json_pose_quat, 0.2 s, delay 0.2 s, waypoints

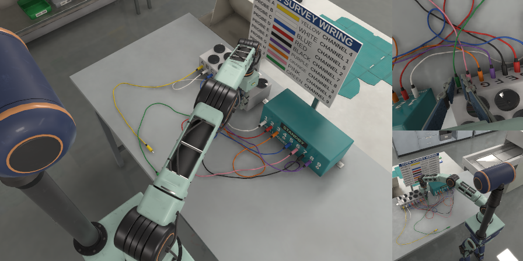R 637 299 54, 0 0 -100, 0 100 0, 20. Base. Camera -12 -254 1134, 33 43 -84, 78 -63 -2
{"arm": {"position": [0.637, 0.299, 0.054], "rotation": [0.001, 0.000, 1.000, -0.001], "gripper": 0.020}, "base": [0.000, 0.000, 0.000]}

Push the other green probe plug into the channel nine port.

{"arm": {"position": [0.601, 0.298, 0.085], "rotation": [0.002, 0.001, 1.000, -0.004]}}
